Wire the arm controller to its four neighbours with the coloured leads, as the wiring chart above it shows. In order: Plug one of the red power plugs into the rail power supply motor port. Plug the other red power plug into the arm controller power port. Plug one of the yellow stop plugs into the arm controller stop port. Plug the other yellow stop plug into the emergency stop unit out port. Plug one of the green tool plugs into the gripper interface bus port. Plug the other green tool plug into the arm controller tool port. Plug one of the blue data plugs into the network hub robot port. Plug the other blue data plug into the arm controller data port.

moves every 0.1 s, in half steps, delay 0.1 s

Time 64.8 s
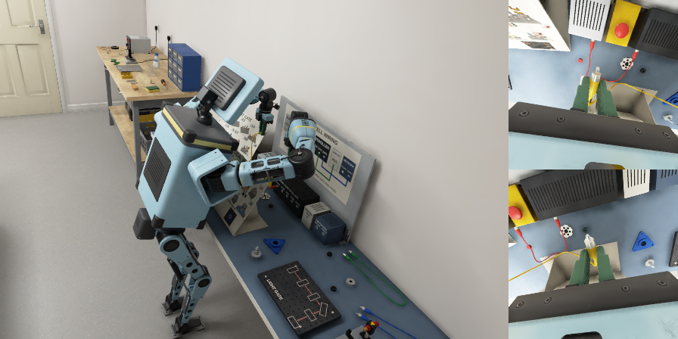C531 R571715627500600500546500411014e569674551 L538715691500600500546500411014e475672733

hold
hold
hold
hold
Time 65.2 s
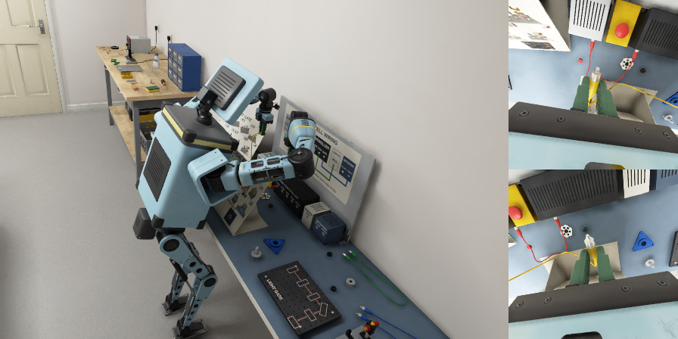C531 R571715627500600500546500411014e569674551 L538715691500600500546500411014e475672733

R465530492 L471530480
R431558486 L441558461
R422572484500498500500 L434572456500498500500
R430572490 L445572460
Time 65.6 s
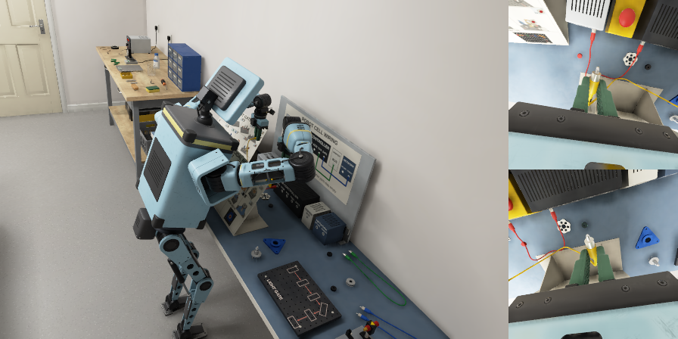C531 R562723625500600500546500411014e569677549 L530723686500600500546500411014e473674735

R451574504e506524509 L470574468e504522507
R473574517e508524523 L494574475
R495574530e509530535 L517572484500500500500
R509578539e509536539 L533574490
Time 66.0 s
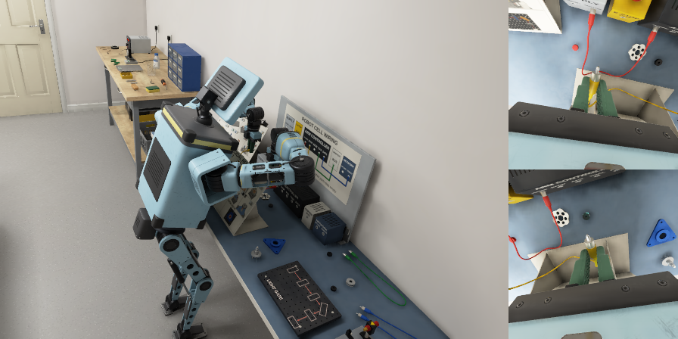C531 R553739626500600500547500412014e571682550 L525739679500600500547500412014e473680736

R520576547 L546574493
R522576550 L550578494
R524578550 L552578495
R524578550 L552576495
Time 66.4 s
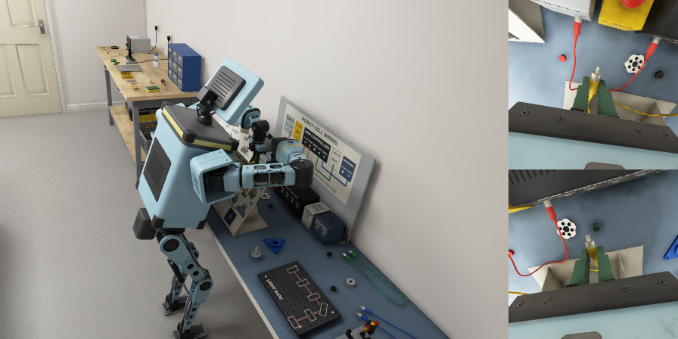C531 R557755637499600499547500411014e572690560 L535755678499600500547500412014e481688733

R524578550 L554576495
R524572548e495536547 L549570496e534534471
R515544529 L530544497
R507514511 L512514499
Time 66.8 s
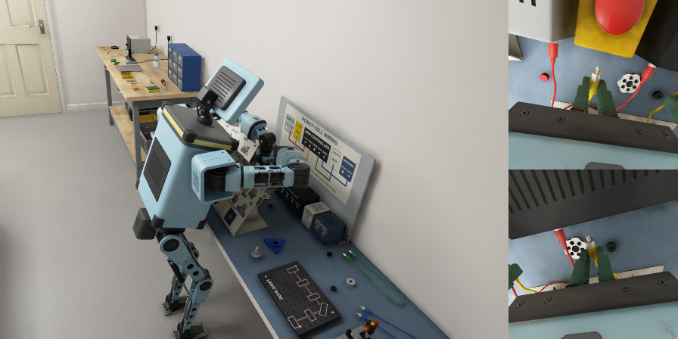C531 R562771647499600499546500411014e572700571 L546770677499600500547500412014e490697727

R500500500
hold
hold
hold
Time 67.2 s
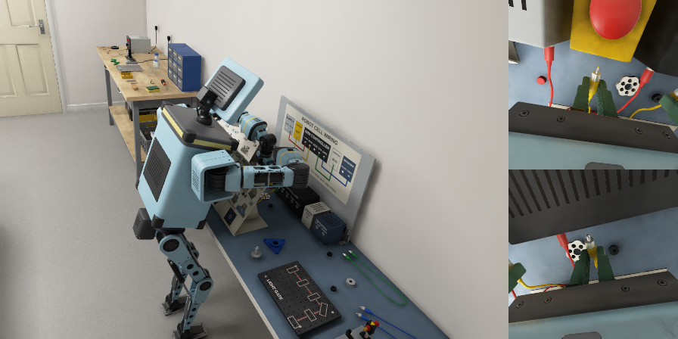C531 R562772647500600500546500411014e572701572 L546771677500600500547500412014e490698727

R502500500
R502500501 L502500501
R502500501
hold
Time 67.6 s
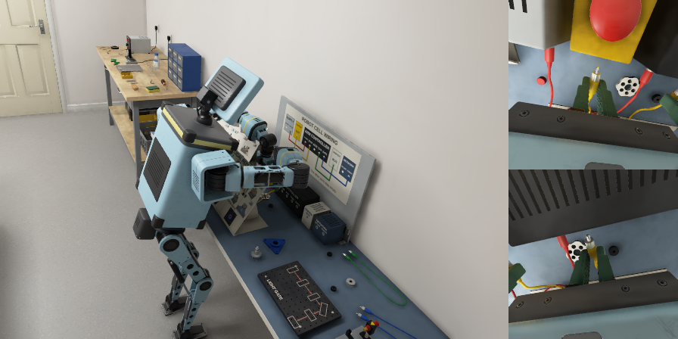C531 R562772647500600500546500411014e572701572 L547771677500600500547500412014e490698727

hold
hold
R502522500 L502524500
R504542501 L504546501
R509538504 L507540504
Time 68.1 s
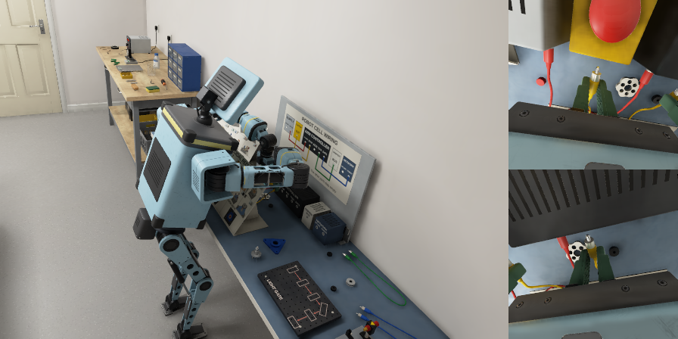C531 R562773647500600500546500411014e572702572 L547773677500600500547500412014e491699726

R514516509 L512518507
R512504507 L510506506
R507502504 L507502504
R509500504 L509498504
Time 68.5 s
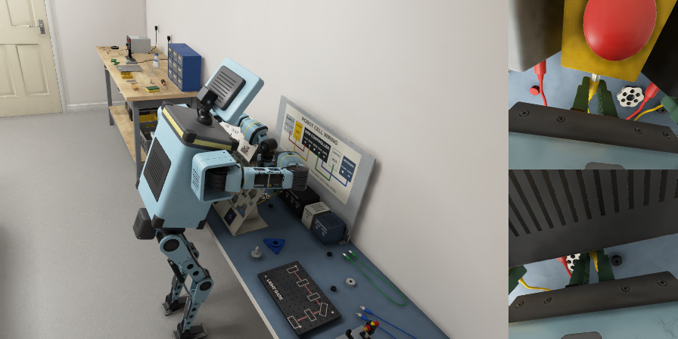C531 R565779649499600500546500411014e571705574 L549778678500600500547500412014e492703725

R512500505 L512500505
R516498508 L514500507
R521496509501500496500 L514500509
R521496509
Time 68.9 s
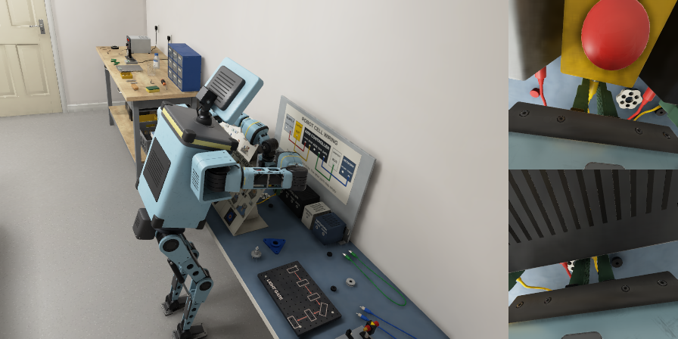C531 R565779649498600499547500412014e571706574 L550778679500600500547500412014e492703725

R518496508503500495500 L513500503501502498500
L511500502
hold
hold
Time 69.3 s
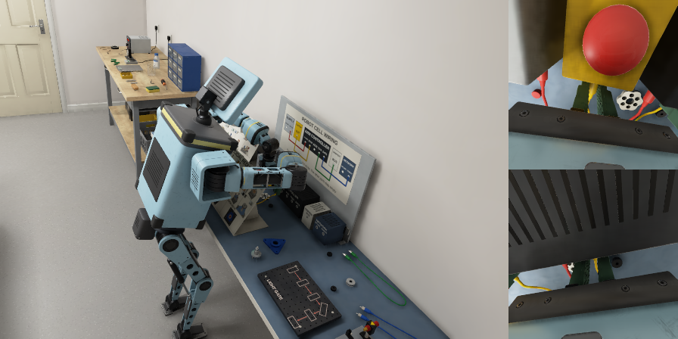C531 R565779649498600499547500412014e571706575 L551778680499600501547501412014e493703724

R507496502
R497496497
R495494495
hold
R502498501
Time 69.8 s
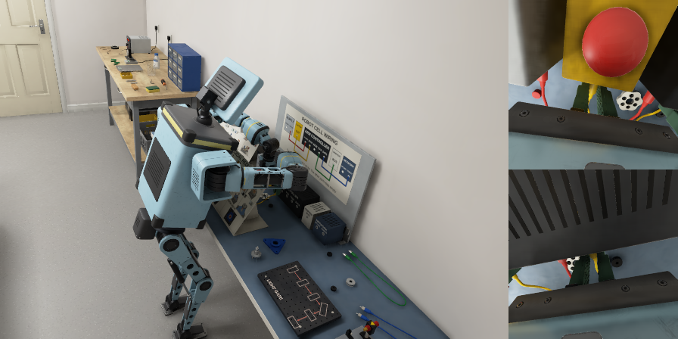C531 R565779649500600500547500412014e571705574 L551778680499600500547501412014e493703724

R507502502
R509500504
R514500505
R518500508
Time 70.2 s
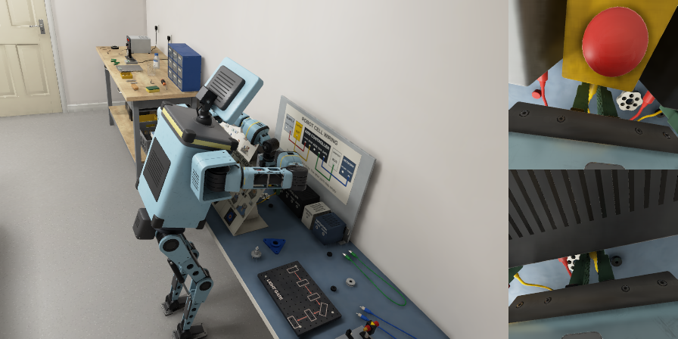C531 R565778649500600500547500412014e571705574 L551778680499600501547501412014e493703724

R523500511
R523500511
hold
hold
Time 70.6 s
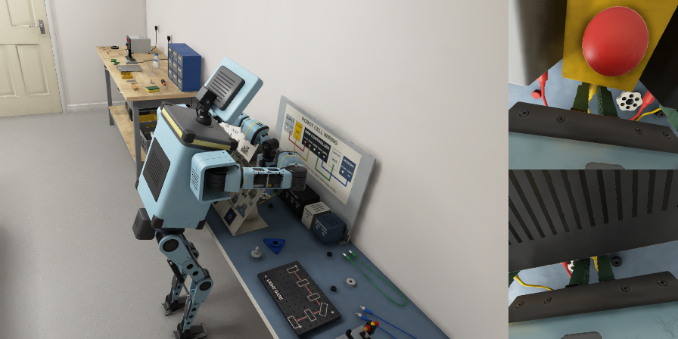C531 R565779649498600498547500412014e571706575 L551778680499600501547501412014e493703724

R521494509
R518492508
R504488501e502482493
R492476494
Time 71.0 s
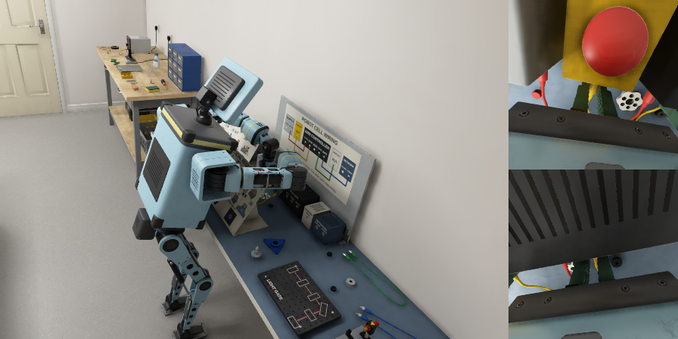C531 R565779649498600498547500412014e571706575 L551778680499600501547501412014e493703724

R490446494
R493426496
R505416503
R514426507
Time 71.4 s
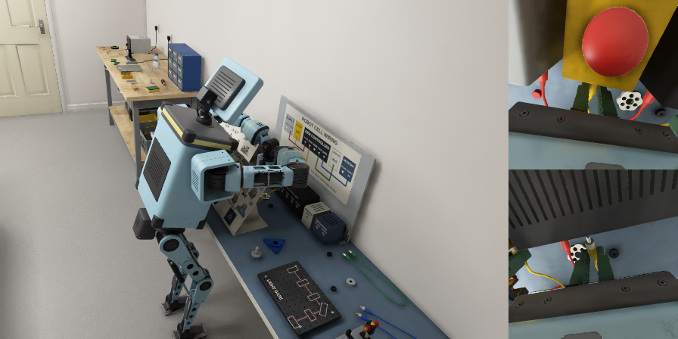C531 R564769648501600500547500412014e572700572 L551778680499600500547501412014e493703724

R537456518e495476514
R559484529e494490526
R567502531
R560508529
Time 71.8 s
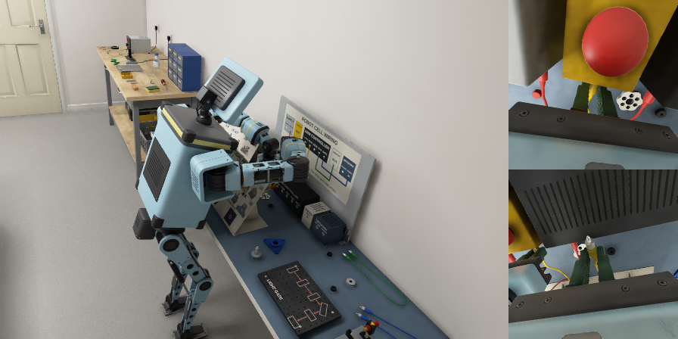C531 R571758652500600500547500412014e571694575 L551778680499600501547501412014e493703724

R540514519
R518524508
R509520502
hold
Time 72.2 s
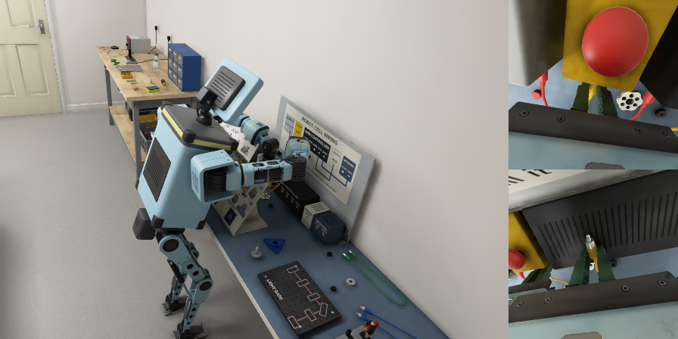C531 R579760656499600500547500412014e570697580 L551778680499600500547501412014e493703724

hold
hold
R504516501500500500509
hold
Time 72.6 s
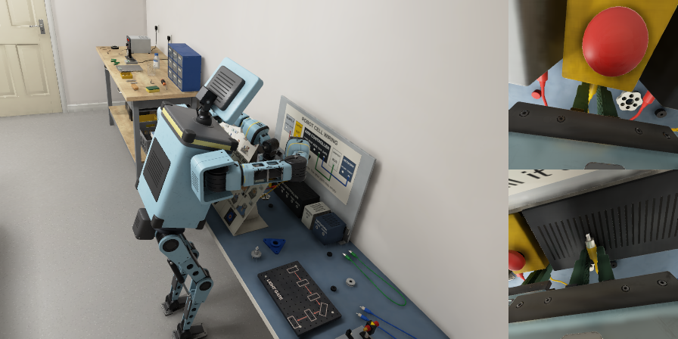C531 R579760656500600500547500412014e570697580 L551778680499600501547501412014e493703724

R502516500500500500509
R502516500
R502516500
R502518500
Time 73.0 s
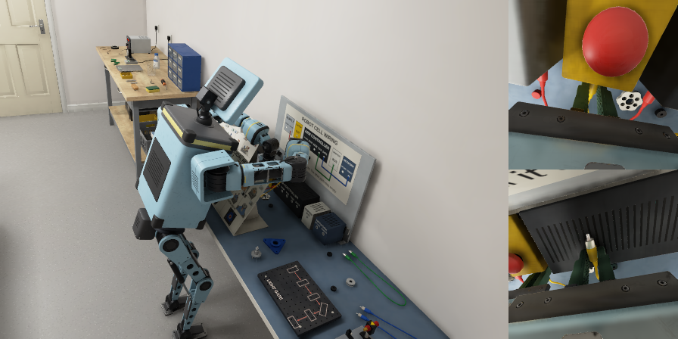C531 R579762656500600500547500412015e570698580 L551778680499600501547501412014e493703724

R502522500
hold
R502524500
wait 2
R502524500500500498490
hold
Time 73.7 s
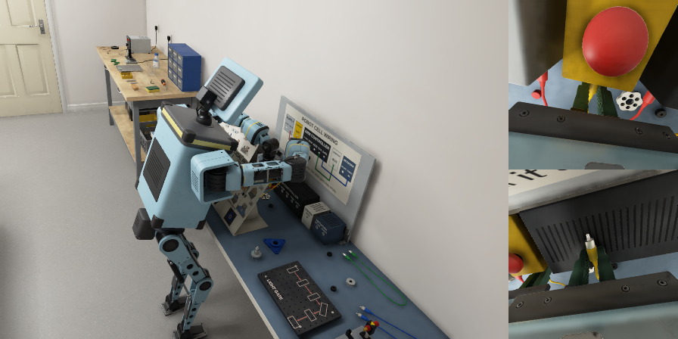C531 R579762656500600500547500412015e570698580 L551778680499600501547501412014e493703724

hold
hold
hold
hold
hold
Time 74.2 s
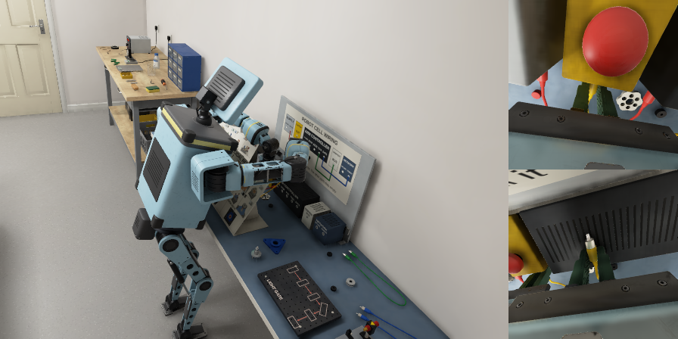C531 R579762656500600500547500412014e570698580 L551778680499600501547501412014e493703724

hold
R500500498
R490480494
R458474481e504474474
R430488466e507478461
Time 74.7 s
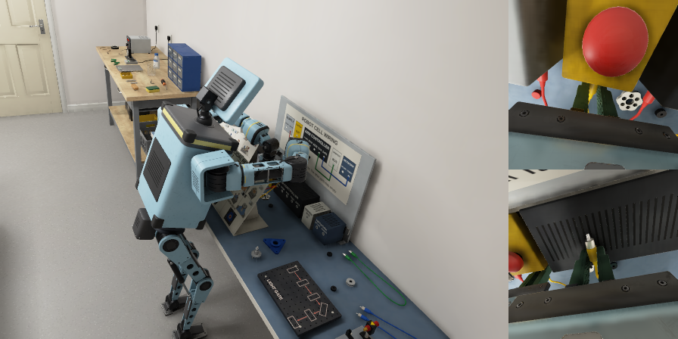C531 R578760656500600500547500412014e570697579 L551778680499600500547501412014e493703724

R425512461500500502500e508494463
R436532466
R462556480
R486574493
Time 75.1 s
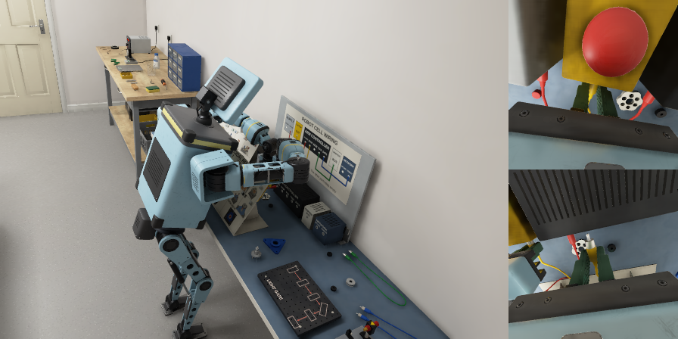C531 R564761648501600500547500412014e572695572 L551778680499600500547501412014e493703724

R498554499
hold
R502502500
hold
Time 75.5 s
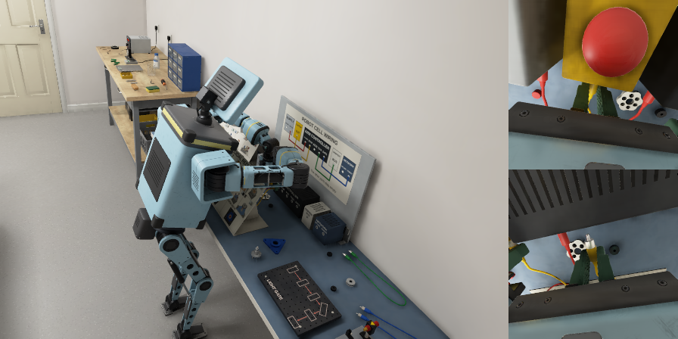C531 R562771647500600500547500412014e572701572 L551778680499600500547501412014e493703724

hold
hold
hold
R502504500
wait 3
R506526501
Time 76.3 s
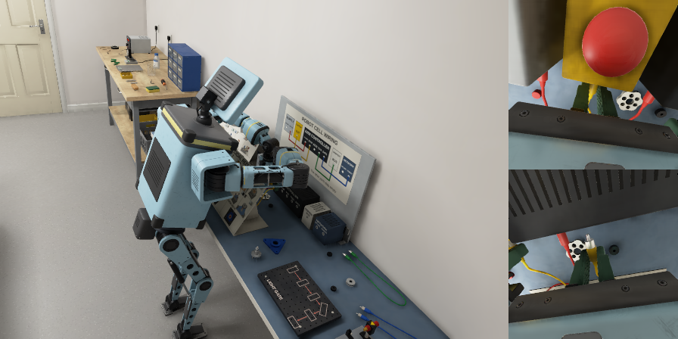C531 R562771647500600500547500412014e572701572 L551778680499600500547501412014e493703724

R508548500e498520507
R511542502
R514520505
R514508505
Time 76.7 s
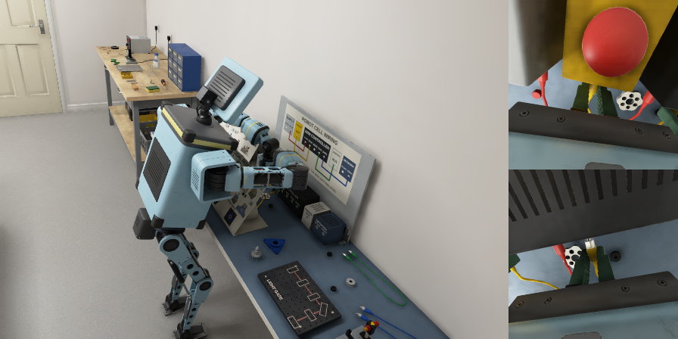C531 R563778648500600500547500412014e571704573 L551778680499600500547501412014e493703724

R512502505
hold
hold
hold
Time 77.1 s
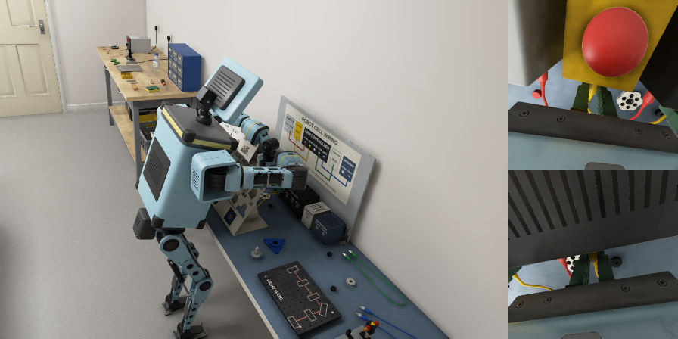C531 R565779649500600500547500412014e571705574 L551778680499600500547501412014e493703724

R505502503
R511502503
R515502504
R518502506
